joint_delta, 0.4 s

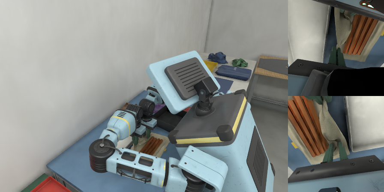R joints 143 18 -115 108 107 -67 -9, 447 -48 30, 0 2 -100, 100 0 0, 18. L joints 126 25 -91 108 95 -90 -7, 452 63 56, 0 1 -100, -100 0 0, 2. Torso joints 362. Base. Camera -28 707 821, 47 -72 -50, -84 -54 -1

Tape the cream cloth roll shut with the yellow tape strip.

R496499498501494504502500 L500500500500500500500498
